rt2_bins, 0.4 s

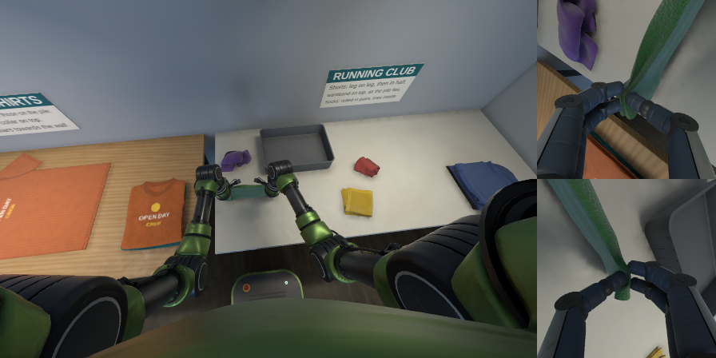R 548 -73 929, 50 -2 -87, 80 -38 47, 1, tips 0 -8 142, 12 9 145, -12 10 145. L 558 140 928, 50 -2 -86, -83 -30 -47, 1, tips 0 8 141, 12 -11 145, -12 -10 144. Base. Camera 99 -7 1815, 48 -5 -87, -11 -99 0

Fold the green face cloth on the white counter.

0 94 130 106 126 109 128 255 128 128 128 128 128 128 128 128 128 95 130 105 129 111 128 255 128 128 128 128 128 128 128 128 128 128 128 128
